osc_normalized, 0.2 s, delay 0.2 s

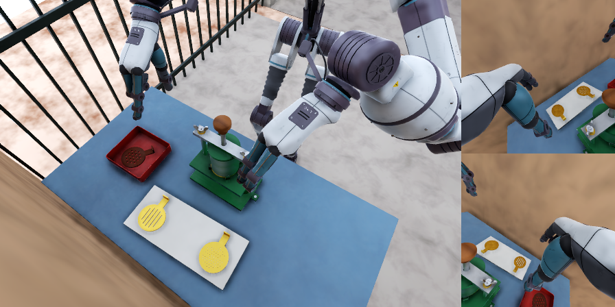R 654 -187 381, 18 13 -97, 98 6 19, 76, tips 22 -9 153, 21 122 155, 9 54 93. L 691 135 381, 15 -16 -97, -94 27 -19, 112, tips 22 8 153, 29 -124 154, 5 -124 154. Base. Camera 973 209 871, -46 -26 -85, -47 88 -1

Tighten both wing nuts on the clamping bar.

done
